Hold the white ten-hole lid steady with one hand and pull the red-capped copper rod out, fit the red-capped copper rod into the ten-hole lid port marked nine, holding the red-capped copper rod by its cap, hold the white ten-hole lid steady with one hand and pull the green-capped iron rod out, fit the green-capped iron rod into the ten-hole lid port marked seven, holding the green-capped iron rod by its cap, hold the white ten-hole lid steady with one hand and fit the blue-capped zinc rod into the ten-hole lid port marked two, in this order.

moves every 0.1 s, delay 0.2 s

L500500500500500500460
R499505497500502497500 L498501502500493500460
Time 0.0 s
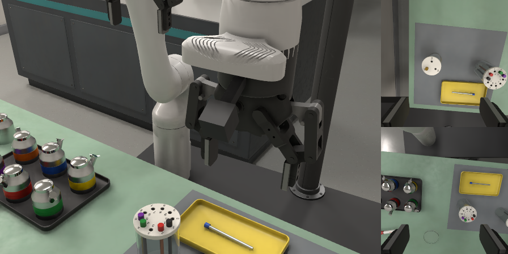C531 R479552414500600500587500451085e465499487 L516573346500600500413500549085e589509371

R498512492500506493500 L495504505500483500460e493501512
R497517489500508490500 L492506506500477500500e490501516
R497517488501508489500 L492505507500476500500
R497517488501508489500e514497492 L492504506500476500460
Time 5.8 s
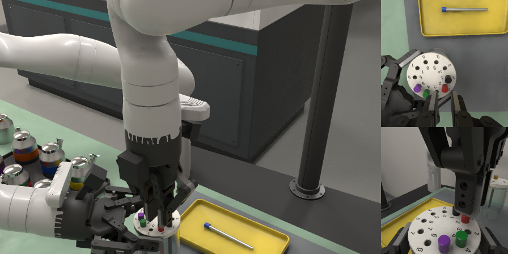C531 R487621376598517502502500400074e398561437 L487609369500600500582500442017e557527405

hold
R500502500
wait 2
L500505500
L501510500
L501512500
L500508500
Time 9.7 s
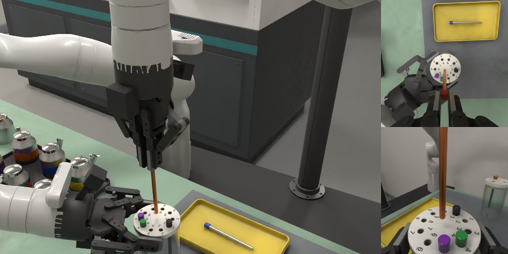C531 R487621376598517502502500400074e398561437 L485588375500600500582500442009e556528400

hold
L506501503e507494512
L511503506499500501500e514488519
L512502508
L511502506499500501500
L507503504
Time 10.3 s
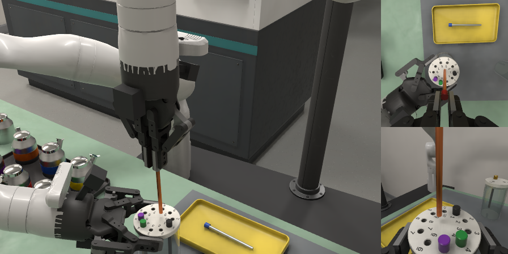C531 R487621376598517502502500400074e398562437 L487589376499600500582501442009e559525404

L502502501
L500503500
L500504500
L500506500
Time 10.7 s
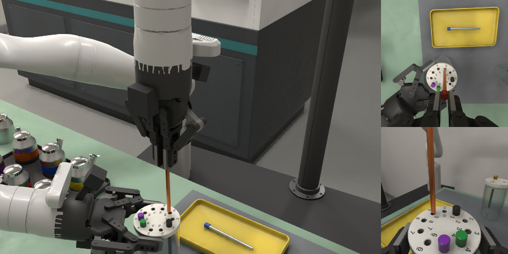C531 R487621376599517502502500400074e398562437 L490590378498600499582501442009e563522408

L499507500
hold
hold
L500500500
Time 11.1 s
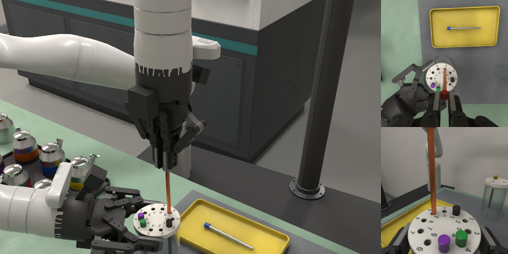C531 R487621376598517502502500400074e398562437 L490591378498600499582501442009e564522408

L498494498
L493493495
L489496493
L491501496
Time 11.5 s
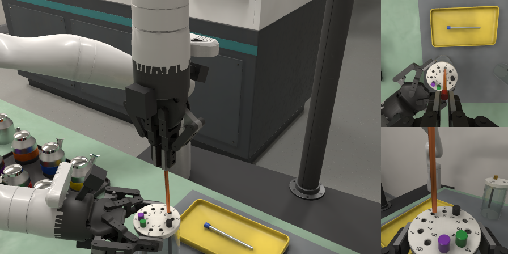C531 R487621376599517502502500400074e398562437 L489589377498600499582501442009e563522407

hold
hold
hold
hold
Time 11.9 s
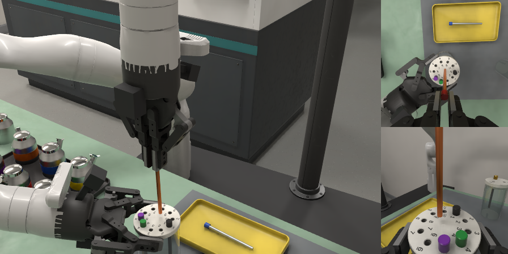C531 R487621376599517502502500400074e398562437 L486589376498600499582501442009e559525404

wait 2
L507501504
L513503507499500501500
L510503506
L504502502
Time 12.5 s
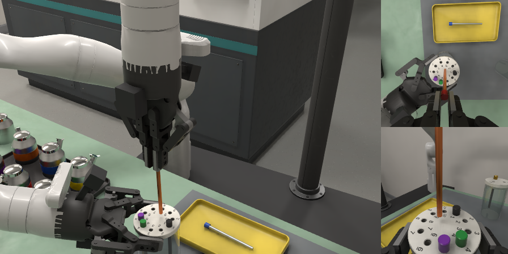C531 R487621376599517502502500400074e398562437 L487589377498600499582501442009e560524405

L501503500
L500504501
L499506500
L500507500
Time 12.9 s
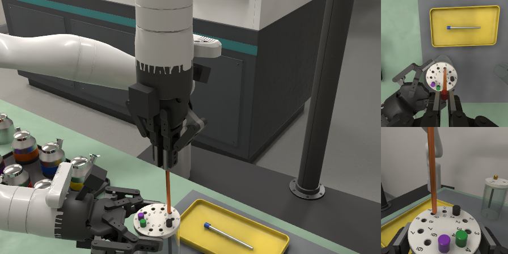C531 R487621376599517502502500400074e398562437 L490590378497600498582501442009e564521408

hold
hold
hold
L499500500
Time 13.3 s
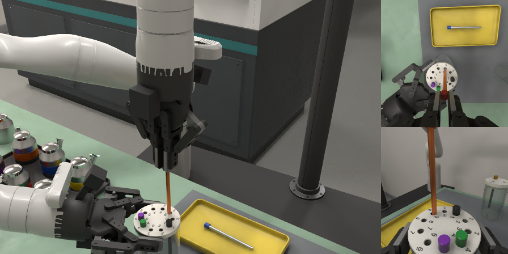C531 R487621376598517502502500400074e398562437 L490591378497600498582502442009e565521409

L498494498
L492492495
L488494493
L490500496
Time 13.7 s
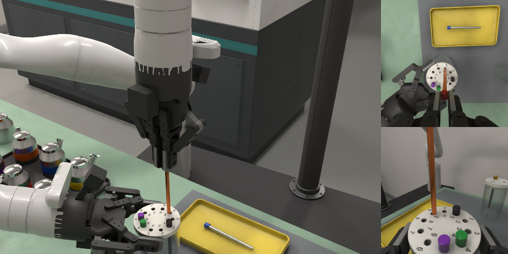C531 R487621376599517502502500400074e398562437 L489590378497600498582501442009e564521408

hold
hold
L500500499
hold
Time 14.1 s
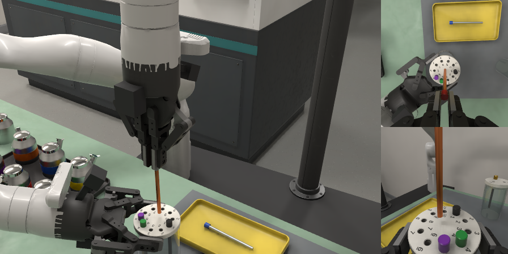C531 R487621376599517502502500400074e398562437 L486588376498600498582501442009e560524405

hold
hold
L507502505
L514504508
L511503507
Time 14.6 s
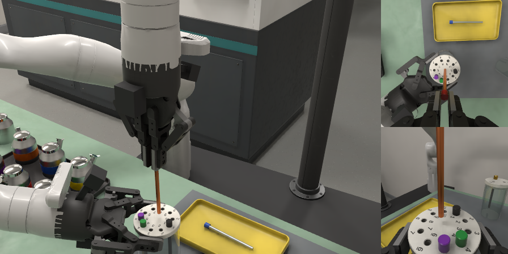C531 R487621376599517502502500400074e398562437 L486588376497600498582501442009e560524405

L504503502
L500504500
L500504500
L500505500
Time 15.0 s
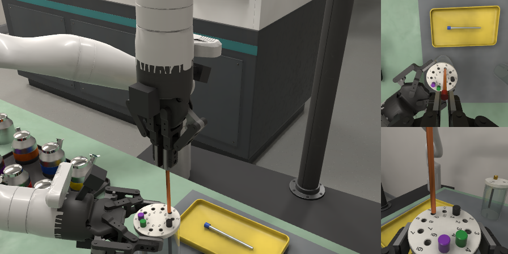C531 R487621376599517502502500400074e398562437 L490590378497600498582501442009e565521408

L500507500
hold
hold
L499500499
L498494498
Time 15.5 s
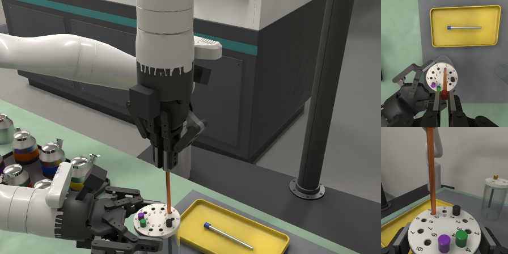C531 R487621376598517502502500400074e398562437 L490591378497600498582502442009e565520408

L492492495
L487493493
L489499495
hold
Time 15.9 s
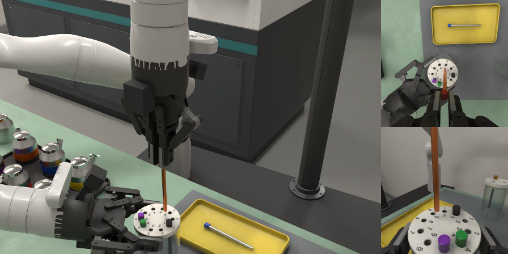C531 R487621376599517502502500400074e398562437 L488588377497600498582501442009e563522406

hold
hold
hold
hold
hold
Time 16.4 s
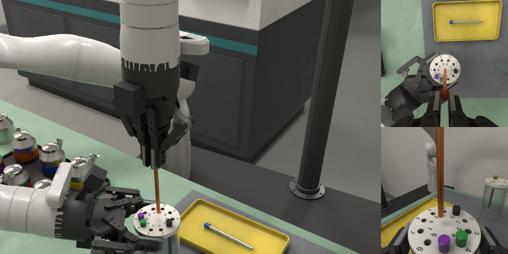C531 R487621376599517502502500400074e398562437 L486588376497600498582501442009e560524404

L504500503
L509502505e510493512
L510502506
L509502505
L506503503
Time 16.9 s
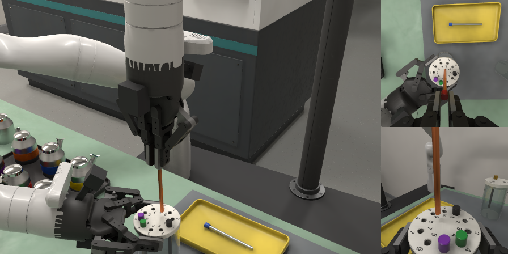C531 R487621376599517502502500400074e398562437 L488588377497600498582501442009e562523406

L502503502
L500503501
L500504501
L500506500
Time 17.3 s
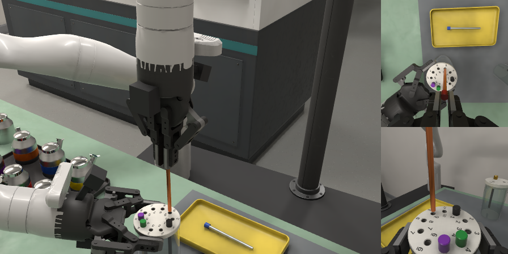C531 R487621376599517502502500400074e398562437 L490590378497600498582501442009e565521409

L500506500
L499504500
hold
hold
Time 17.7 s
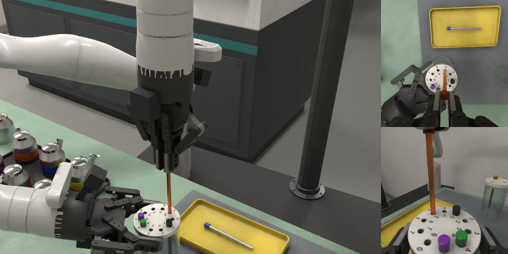C531 R487621376599517502502500400074e398562437 L490592379497600498582501442009e565521409

hold
L500509500
L500518500
L500519500
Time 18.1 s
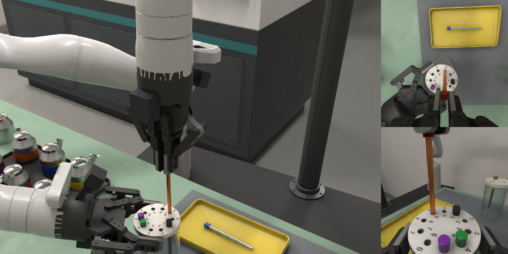C531 R487621376599517502502500400074e398562437 L490592379498600498582501442009e564521409

L500513500
L501511500
L500513500
L500519500
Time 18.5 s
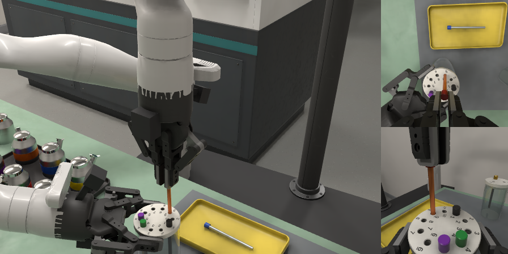C531 R487621376598517502502500400074e398562437 L490599379497600498582501442009e564521411

L500525500
L500530500
L500529500
L500522500e494507507
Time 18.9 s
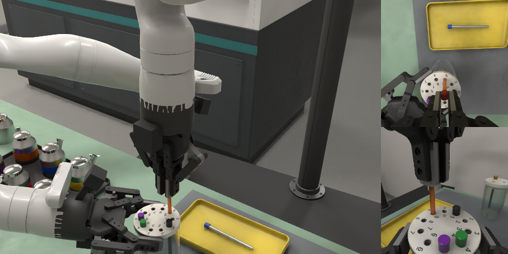C531 R487621376598517502502500400074e398562437 L490605379497600498582502442009e565521412

L500516500e495506506
L500510500
hold
hold
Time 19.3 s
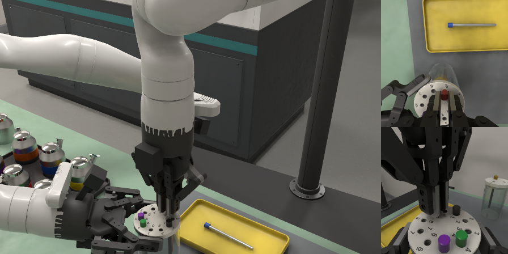C531 R487621376598517502502500400074e398562437 L490613379497600498582501442009e563523414

L500504500500500500510
L500503500500500500508
L500502500
hold
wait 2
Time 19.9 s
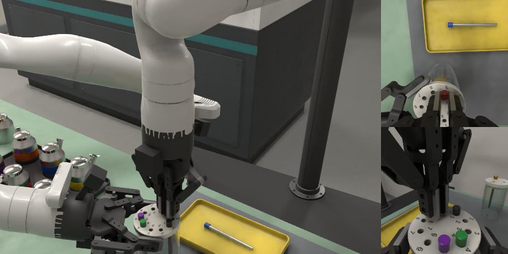C531 R487621376598517502502500400074e398562437 L490614379497600498582502442011e563523414

hold
L500499500
L500492500
L499486499500498500500
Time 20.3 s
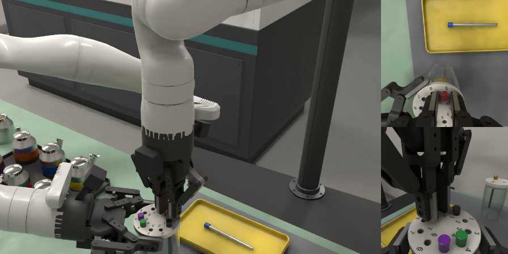C531 R487621376599517502502500400074e398562437 L490614379497600498582501442017e563523414

L496487497500488500500e496504502
L494494495501478499500e489511504
L492498496501474499500
L492498494501473500500
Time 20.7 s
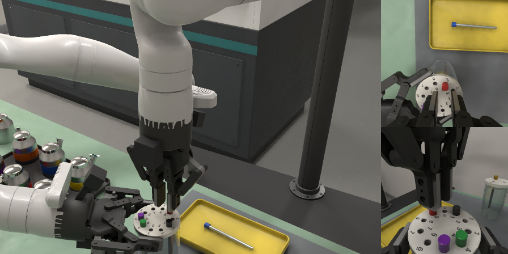C531 R487621376599517502502500400074e398562437 L489609378497600498588502453017e562524414

L492499494501473500500
L493500493501473499500
L493501494501474499500
L493502495501474500500
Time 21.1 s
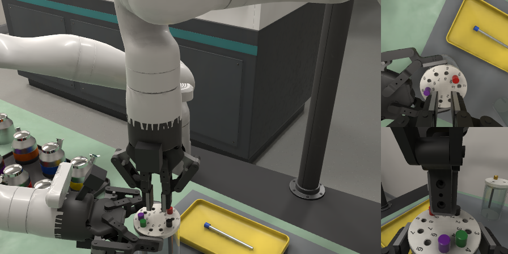C531 R487621376599517502502500400074e398562437 L486608375498600499600502493017e557528413

L492502494500474500500
L493503494500475499500
L493504495501476499500
L495505496501482500500e491510499
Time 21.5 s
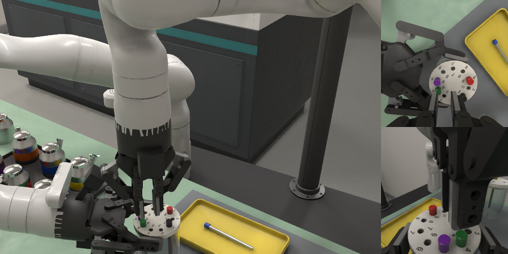C531 R487621376599517502502500400074e398562437 L483609373499600499595501533017e553533411

L498507498e495506502
L500508501
L500508501
L500505500
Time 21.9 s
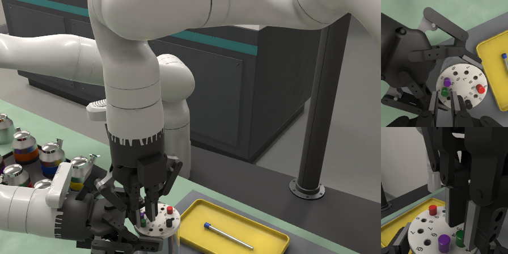C531 R487621376599517502502500400074e398562437 L481612371500600500586500552017e549537410

hold
L500500500
hold
L500500500500500500483
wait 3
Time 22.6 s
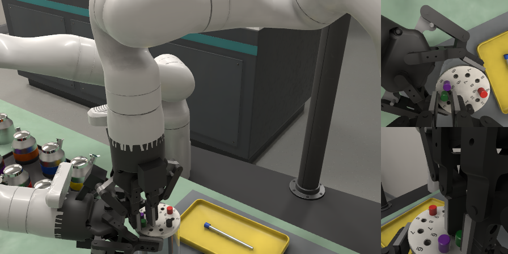C531 R487621376599517502502500400074e398562437 L481613372500600500586500551017e549537411

hold
hold
hold
L500494500
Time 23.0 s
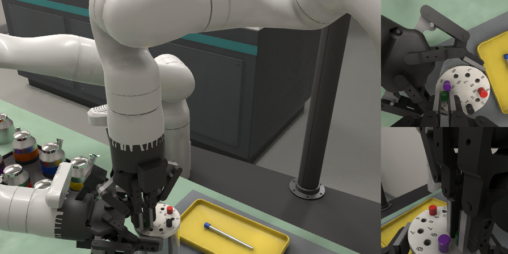C531 R487621376599517502502500400074e398562437 L481613372500600500586500551008e549537411

L500487500
L500479499
L500475499
L500474499
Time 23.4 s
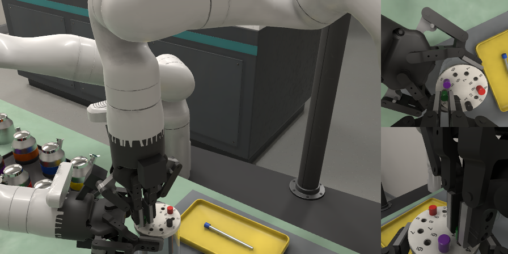C531 R488621376598517502502500400074e398562437 L481611372500600500586500551008e549537411

L500472500
L500470500
L499467499500500500500
L500471500
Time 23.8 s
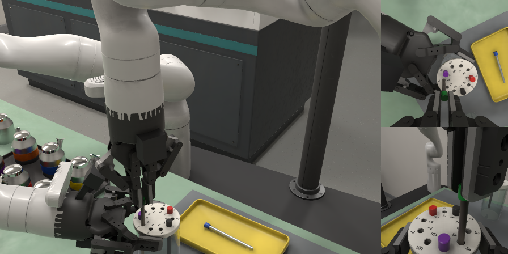C531 R487621376599517502502500400074e398561437 L481600372500600500586500551008e550535407

L500477500
L504484504501492499500
L509495509501481499500
L510504511500479500500
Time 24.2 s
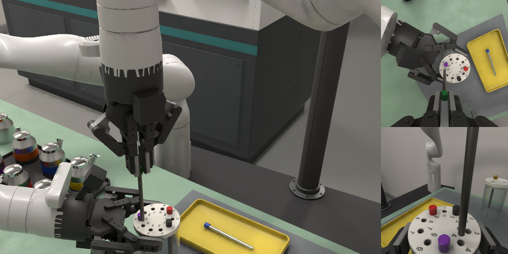C531 R487621376599517502502500400074e398562437 L482587372500600499585501553008e550534400

L508505509499483500500e508495524
L506504505500489499500
hold
hold
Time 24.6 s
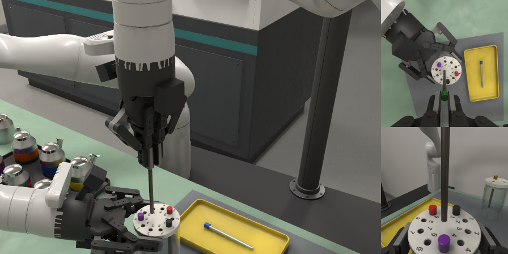C531 R487621376599517502502500400074e398562437 L485587376499600500567501574008e554531407

L500501500500500500500
hold
hold
hold
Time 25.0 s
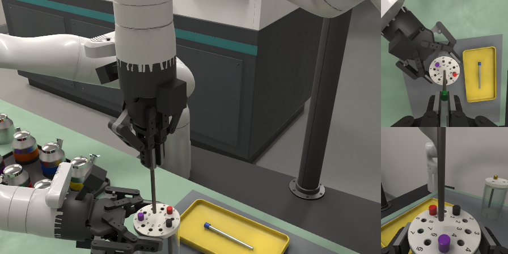C531 R487621376599517502502500400074e398562437 L486588376500600500566500575008e553531407

hold
L499501505
L498502510
L498503513
L499503511
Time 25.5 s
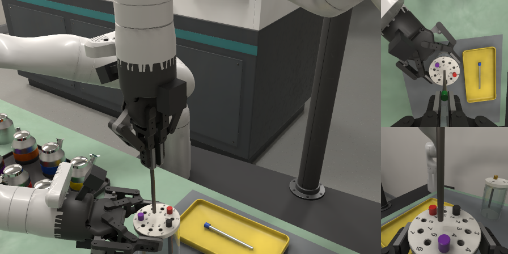C531 R487621376599517502502500400074e398562437 L485588377500600500566500575008e554531408

L499503507
L500503502
L500504500
L500504500
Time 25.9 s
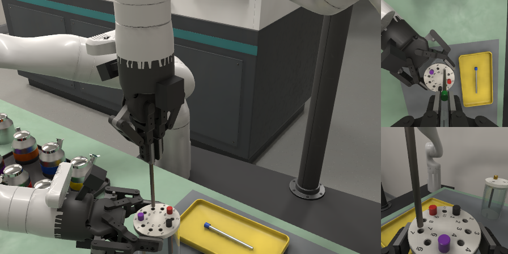C531 R487621376599517502502500400074e398562437 L485589381500600500566500575008e554531411

L500505500
L500506500
hold
L500501500
